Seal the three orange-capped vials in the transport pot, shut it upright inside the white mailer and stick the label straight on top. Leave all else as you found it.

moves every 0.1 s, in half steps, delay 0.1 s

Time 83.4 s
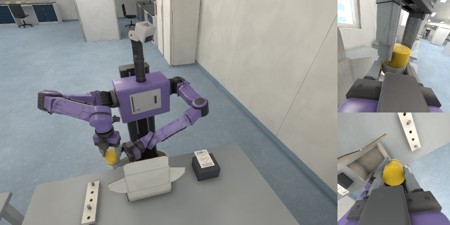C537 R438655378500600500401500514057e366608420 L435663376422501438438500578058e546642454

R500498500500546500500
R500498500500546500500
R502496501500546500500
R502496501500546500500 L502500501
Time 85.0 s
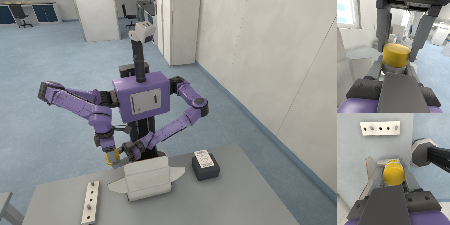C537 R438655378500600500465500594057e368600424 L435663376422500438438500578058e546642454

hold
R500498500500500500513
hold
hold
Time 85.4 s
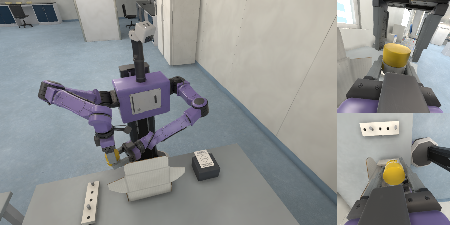C537 R438654378500600500466500594070e368600425 L435663376422500438438500578058e546642454

hold
R500500500500492500500
R500500500500458500500
R500500500500418500500e489528484
R502500501500390500500
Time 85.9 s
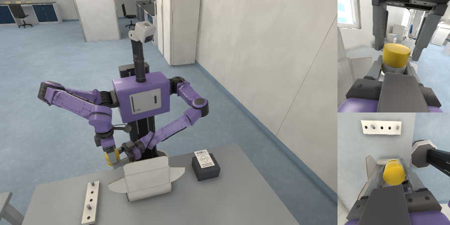C537 R438654378500600500454500589070e368600424 L435663376422500438438500578058e546643454

R500500500500380500500
R500500500500378500500e491536481
R499500502501376498500
R499500502500376500500
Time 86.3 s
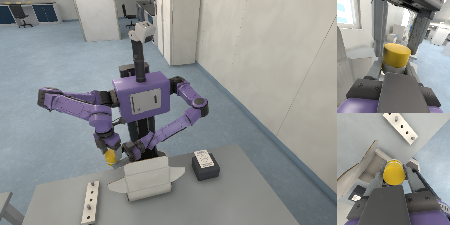C537 R438654378500600500407500536070e367606421 L435663376422500438438500578058e546643454

R500500500500376500500e494534483
R502500501500378500500
R502500501500378500500
R500500500500378500500e499528486
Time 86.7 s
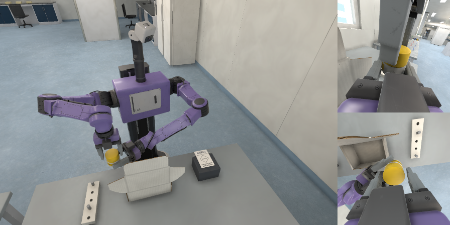C537 R438654378500600500407500463070e365612418 L435663376422500438438500578058e546643454

R500500500500376500500
R500500500500376500500
R500500500500384500500e503524488
R500500500500420500500
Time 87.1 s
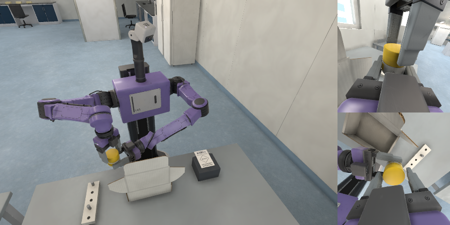C537 R438654378500600500457500410070e365616416 L435663376422500438438500578058e546643454

R501500503500460500500
hold
hold
R500498500
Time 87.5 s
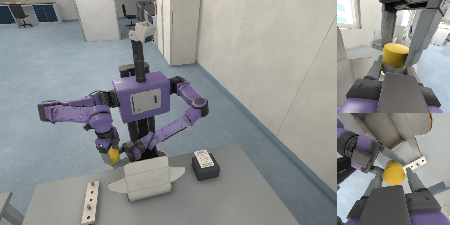C537 R438654379500600500483500402070e365619415 L435663376422500438438500578058e546643454

R500498500500500500480
hold
R500500500
hold
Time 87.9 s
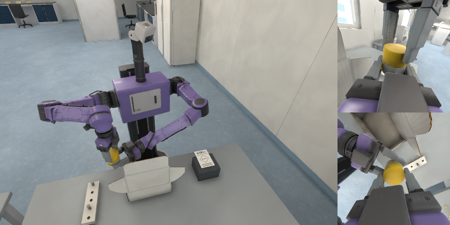C537 R438654378500600500483500402057e365619415 L435663376422500438438500578058e546643454

hold
R500500500500500500492
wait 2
R500500500500516500500
R500500500500532500500
R500500500499544502500
R500500500499548502500e501492503
R500500500500548500500
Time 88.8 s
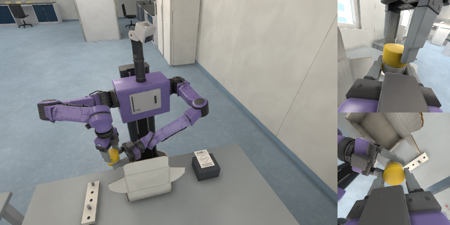C537 R438654378500600500468500405057e365618415 L435663376422500438438500578058e546643454

R500500500500548500500
R500500500500548500500
R500498500500546500500
R502498501500546500500
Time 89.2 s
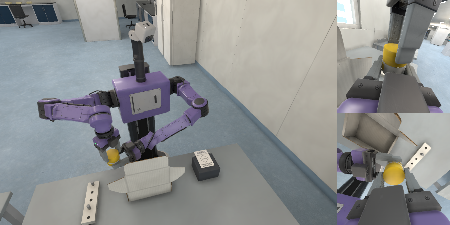C537 R438654378500600500442500418057e365616416 L435663375422500438438500578058e546643454

R502500501500546500500e500492504
R500500500500548500500
R500500500500548500500
R500498500500548500500
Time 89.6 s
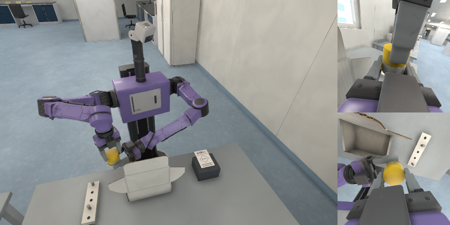C537 R438654378500600500422500438057e365614417 L435663376422500438438500578058e546643454

R500500500500546500500
R500498500500546500500e501494503
R500500500500546500500
R500500500500548500500
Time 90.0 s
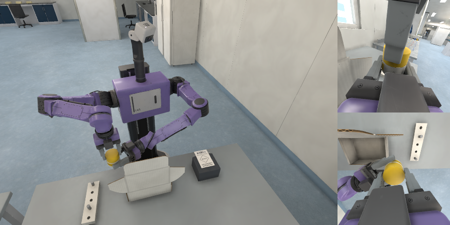C537 R438654378500600500407500463057e365612418 L435663376422500438438500578058e546643454

R500500500500548500500
R502498501500548500500
R502498501500548500500
R502498501500548500500e501490505
